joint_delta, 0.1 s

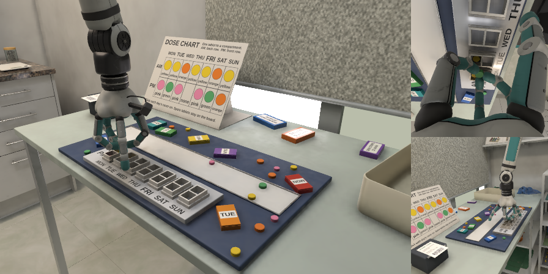R joints -24 46 119 1 14 -114, 446 172 65, 0 0 -100, -73 68 0, 13, tips 0 -14 132, 97 -32 141, 9 12 132, -9 12 132, -98 -32 140. Torso joints 896. Base. Camera 151 -469 383, 61 69 -40, 75 -66 -1

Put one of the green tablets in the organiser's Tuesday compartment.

R509513521496466499496t500502498i500500500m500499499r501498499l499500500 B500500500
